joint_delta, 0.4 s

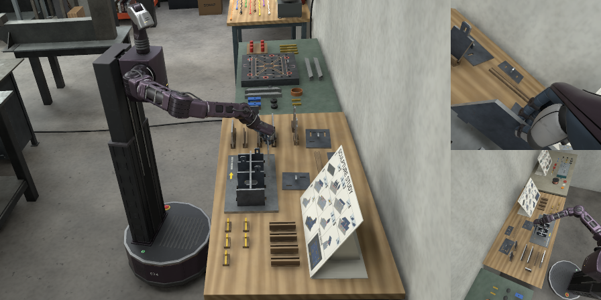R joints 92 38 -112 81 65 -36 50, 635 -150 168, 4 6 -100, 98 20 6, 0, tips 13 33 104, 20 45 106, 5 45 105, -8 34 51, -17 32 46. Torso joints 770. Base. Camera 935 -1778 1246, -24 79 -56, 97 24 -7

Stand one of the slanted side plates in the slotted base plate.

R430480501457432546538500t507540471i494477487m498480487r500500500l500500500 T503
